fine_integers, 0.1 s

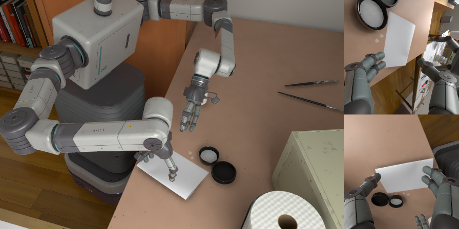R 603 -350 933, 0 1 -100, -97 24 0, 90, tips 0 -54 146, 12 52 147, -12 52 147. L 596 -174 951, 10 -68 -73, 10 -72 68, 70, tips 0 44 146, 12 -43 146, -12 -43 147. Camera 919 -801 1728, -36 60 -71, 85 53 1
60336,-35019,93322,-19388,24668,94,8972,0,-5444,14553,1151,5239,14685,-1152,5237,14660,59572,-17366,95101,23860,1701,685,6962,0,4369,14571,1151,-4324,14623,-1152,-4282,14678

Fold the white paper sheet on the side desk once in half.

60243,-35051,93246,-19408,24688,99,8984,0,-5417,14556,1152,5258,14677,-1152,5276,14656,59535,-17347,94909,23872,1710,660,7035,0,4395,14571,1151,-4314,14631,-1152,-4326,14655
